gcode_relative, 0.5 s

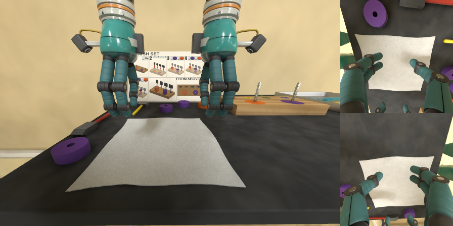R 434 -87 87, -1 0 -100, -100 -1 1, 59, tips 0 -39 146, 12 38 147, -12 38 147. L 433 93 87, -1 1 -100, 100 -1 -1, 59, tips 0 39 146, 12 -37 147, -12 -38 147. Base. Head 0 20. Camera 192 0 155, 94 0 -34, 0 -100 0

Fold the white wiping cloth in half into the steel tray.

T1 G91 G1 X-1.2 Y4.5 Z-28.7 A0.0 B0.0 C0.0 S59.6
T2 G91 G1 X-2.3 Y5.2 Z-28.8 A0.0 B0.0 C0.0 S59.6
